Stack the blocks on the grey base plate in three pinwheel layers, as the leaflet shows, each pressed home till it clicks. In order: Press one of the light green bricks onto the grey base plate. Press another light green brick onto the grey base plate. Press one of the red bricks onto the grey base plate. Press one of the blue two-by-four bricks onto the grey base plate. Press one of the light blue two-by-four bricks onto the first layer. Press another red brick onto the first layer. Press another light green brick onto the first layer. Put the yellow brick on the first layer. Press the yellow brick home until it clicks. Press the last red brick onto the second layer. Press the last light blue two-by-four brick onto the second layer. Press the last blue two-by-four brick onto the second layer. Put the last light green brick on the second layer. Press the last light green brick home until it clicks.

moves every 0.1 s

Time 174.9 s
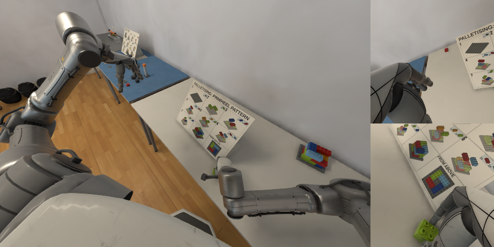C548 R543661314501600500527500596016t515528634i516574635m507547580r489544572e622602270 L442576381500600500460500408104t509510633i525388635m507387635r489387631e376580317

Rt500504499i501495499
Rt501518494i503481493m500500497r500500497
Rt503532487i506468486
R501499499t504537484i506465484m500500496r500500497
R502491499501501500500t504538484i507465484m500500497r500500497
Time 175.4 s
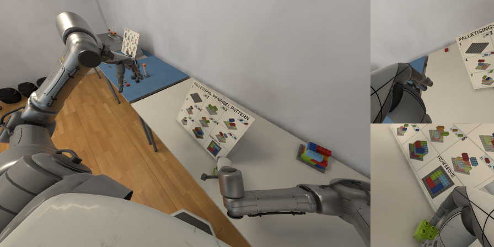C548 R543661314501600500527500596013t515530634i516571635m507547577r489544569e622602270 L442576381500600500460500408104t509510633i525388635m507387635r489387631e376580317

R505481499501503500500t504537484i507464484m500500497r500500497
R516471500500509500500t504537484m500500497r500500497e509488501
R526465502500514500500t504537484m500500497r500500497e513484499
R534462503500518500500t504537485m500500497r500501497e515483497
R538464503500520500500t504537484m500500497r500501497e515485494
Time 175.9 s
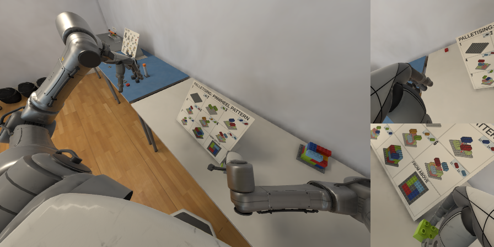C548 R553647316500600500544500590013t515531634i516571635m507547573r489544564e627596269 L442575381500600500460500408104t509510633i525388635m507387635r489387631e376580317

R543475503500521500500t504537484m500500497r500501497e517487488
R548485503500521499500t504537484m500500497r500501498e519488482
R552493503500521499500t504537484m500501498e519489478
R553497504500520499500t504537484m500501498r500502499e519490477
R554499504500520499500t504537484m500501499e518490477
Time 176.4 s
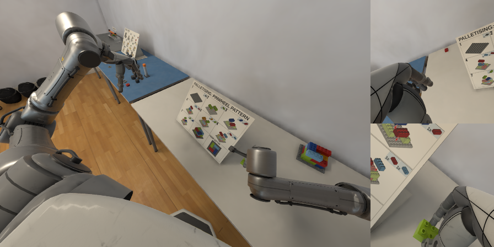C548 R577640318500600500573500568013t515531634i516571635m507548568r489546561e637590260 L442575381500600500460500408104t509510633i525388635m507387635r489387631e375580317

R554499503500520499500t504537484e516490478
R554498503500521499500t504537484e514489480
R553499503500521499500t504537484e512490482
R553499503500520499500t503537484e510490484
R553499504501520499500t503537484e509491485
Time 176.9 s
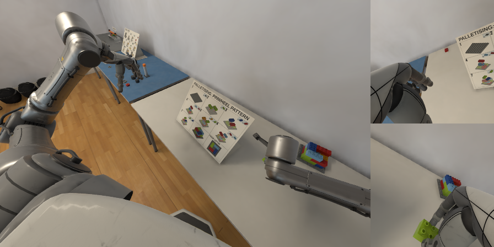C548 R604640320500600499593500538013t515531634i516571635m507548568r489547560e644585249 L441575381500600500460500408104t509510633i525388635m507387635r489387631e375580317

R553498504501520500500t503537484e508490488
R553498503500520500500t503537484
R553498504500520499500t503537484
R552499505500520499500t503537484
R551499506501520499500t503537484
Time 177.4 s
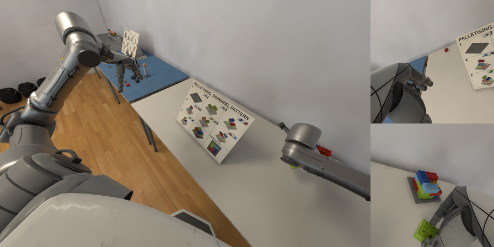C548 R631639323500600500600500503013t515531634i516571635m507548568r489547560e647581244 L441575381500600500460500408104t509510633i525388635m507387635r489387631e375580317

R552499506501521499500t503537484e501494504
R552498506500520499500t503537484
R552498506500520499500t503537484
R551498506500520499500t503537484
R551499506501520499500t503537484
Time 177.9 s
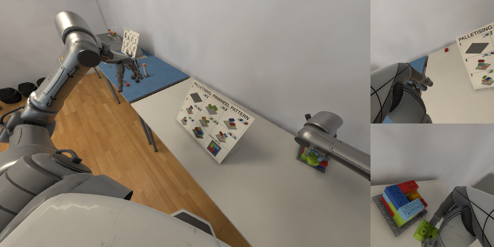C548 R658639326500600499594500467013t515531634i516571635m507548568r489547560e647578247 L441575381500600500460500408104t509510633i525388635m507387635r489387631e375580317

R551498506501520499500t503537484
R551498506501520499500t503537484e491496526
R547500506500518499500t503537484e488495530
R541502506500515499500t503537484
R526506504500509499500t503537484
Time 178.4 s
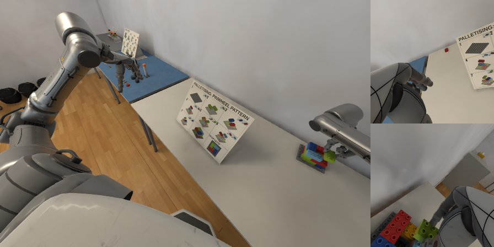C548 R682640330499600500578501438013t515531634i516571635m507548568r489547560e642577259 L441576381500600500460500408104t509510633i525388635m507387635r489387631e375580317

R512507501500504498500t503537484
R503505500t503537484
Rt503537484
Rt503537484
Rt503537484
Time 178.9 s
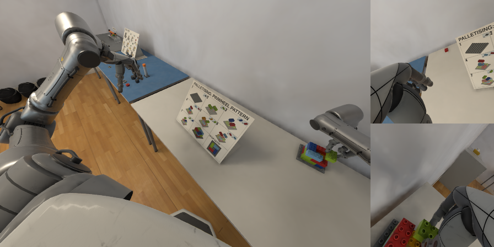C548 R686642330500600500576500435013t515531634i516571635m507548568r489547560e640578262 L441576381500600500460500408104t509510633i525388635m507387635r489387631e375580317

Rt503537484
Rt502537484
R499499498t502537484
Rt502537484
Rt502537484
Rt502537484
Rt502537484
Rt502537484
R499502499500499500500t502537484
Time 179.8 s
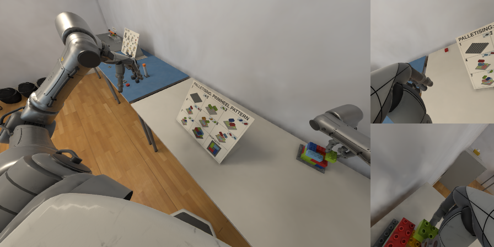C548 R686642330500600500576499435013t515530634i516571635m507548568r489547560e640578262 L441576381500600500460500408104t509510633i525388635m507387635r489387631e375580317

R500506498500496501500t502537484
R500510497500496501500t502537484
R501510497t502537484
R500510499t502537484
R500509501t502537484
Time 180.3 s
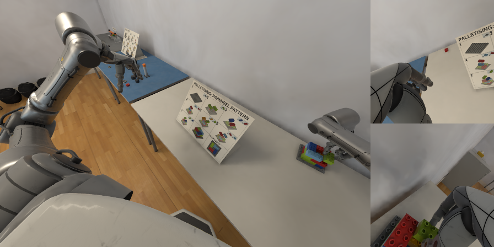C548 R686646330499600499578500438013t515530634i516571635m507548568r489547560e640580262 L441575381500600500460500408104t509510633i525388635m507387635r489387631e375580317

R499507501t502537484
R499505501t502537484
R499503500t502537484
R499502500t502537484
R500502499t502537484
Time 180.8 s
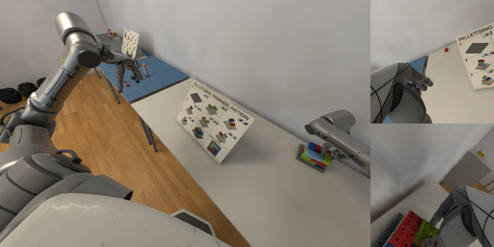C548 R686649331499600499578500438013t515531634i516571635m507548568r489547560e638582263 L441575381500600500460500408104t509510633i525388635m507387635r489387631e375580317

R500503499t502537484
R499506498t502537484
R498510497t502537484
R498512496t501536484i507463483
R497515496t501536484
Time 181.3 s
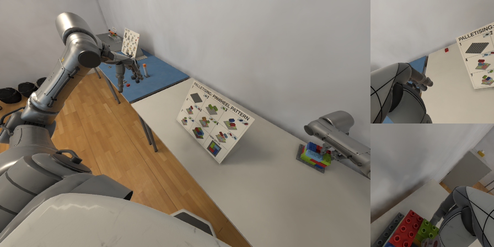C548 R686650331500600500578500438013t515531633i516572635m507548568r489547560e639583263 L442576381500600500460500408104t509510633i525388635m507387635r489387631e376580317

R497516495t504536485
R498514496t504536485
Rt504536485
Rt504536485i506463484
Rt504536485
R499509497t502519494i503480494
R500503499t500499500i499500500
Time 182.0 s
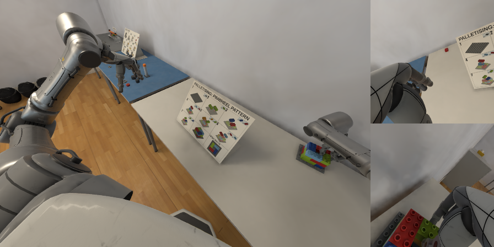C548 R686651331500600500578500438013t515531633i517572635m507548568r489547560e639583263 L442576381500600500460500408104t509510633i525388635m507387635r489387631e376580317

R501500499
R500499499500499500500i500501500
Rt500501500
Rt500500499i501501500
Rt499496500i500504500m500500501
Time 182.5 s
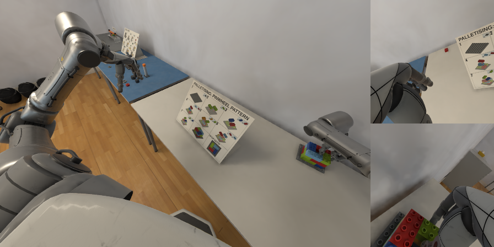C548 R685651331500600499579500438017t515528633i517574635m507548568r489547560e638583263 L441575381500600500460500408104t509510633i525388635m507387635r489387631e375580317

R500498499t499491500i500509500m500499506r500498505
R500492499t498490501
R500483498t499491501i500503500m500500506r500499506e504491499
R505481492m500500506r500499506e508488494
R513487482t500501500m500500506r500499505
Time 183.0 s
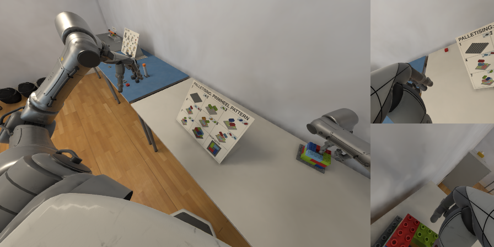C548 R686645330500600500579500438032t513517634i517582635m507548576r489545567e641580261 L441575381500600500460500408104t509510633i525388635m507387635r489387631e375580317

R515498479r500499504
R509506487501500500500t501503500r500499502
R502510495
R500510499
R499509499
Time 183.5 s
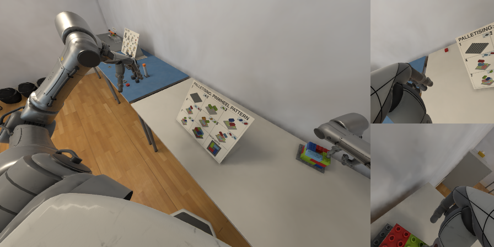C548 R690647325500600500579500438028t514521634i517581635m507547580r489543571e643580256 L441575381500600500460500408104t509510633i525388635m507387635r489387631e375580317

R499511499
R500513499
R500516499
R500516499
hold
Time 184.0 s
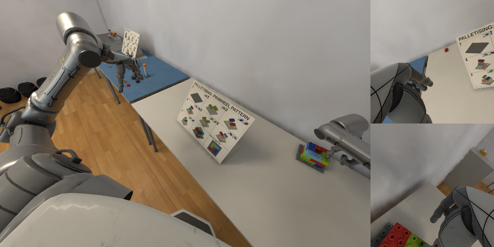C548 R691648325499600502579502439027t514521633i517581635m507547580r489543571e644581257 L442576381500600500460500408104t509510633i525388635m507387635r489387631e377580318

hold
R500503499t499493501i500505500
R500492499t498488501i500508500
R500484499t497482501i500511500
R499475499t497480499i500511500
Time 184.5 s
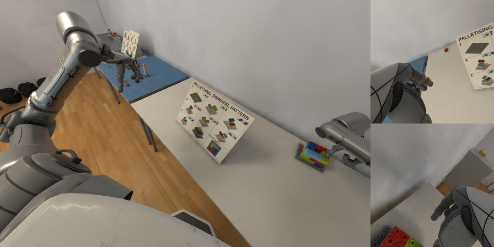C548 R690645325499600501579501439042t512511634i517589635m507547580r489543571e643579255 L441575381500600500460500408104t509510633i525388635m507387635r489387631e374580317

R498466498i500511500e505483501
R498460498t499494499i500509500
R500454499t500500501
R500452499t500502501
R500457499
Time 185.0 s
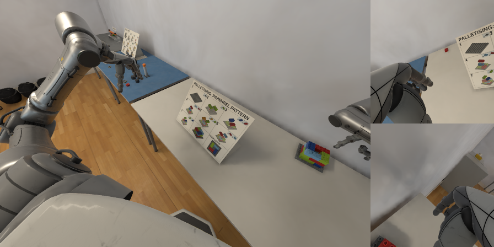C548 R690625325501600501579500438059t510499634i517601635m507547580r489543571e647570253 L441575381500600500460500408104t509510633i525388635m507387635r489387631e375580317

R500468499t500501500
R500483499
R500494499
hold
hold
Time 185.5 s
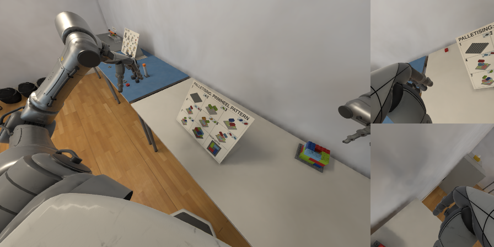C548 R690616325500600500579500438058t510500634i517602635m507547580r489543571e648566253 L441575381500600500460500408104t509510633i525388635m507387635r489387631e375580317

hold
hold
hold
hold
hold
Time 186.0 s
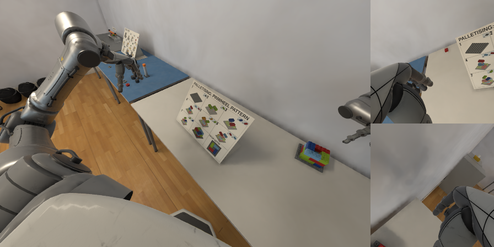C548 R690616325500600500579500438058t510500634i517602635m507547580r489543571e648566253 L441575381500600500460500408104t509510633i525388635m507387635r489387631e375580317

hold
hold
hold
hold
hold
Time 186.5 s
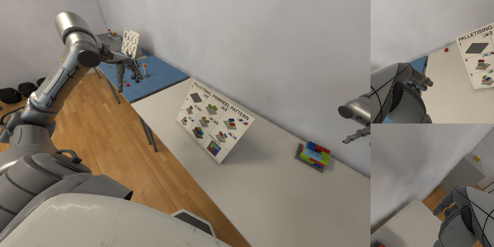C548 R690616325500600500579500438058t510500634i517602635m507547580r489543571e648566253 L441575381500600500460500408104t509510633i525388635m507387635r489387631e375580317

done
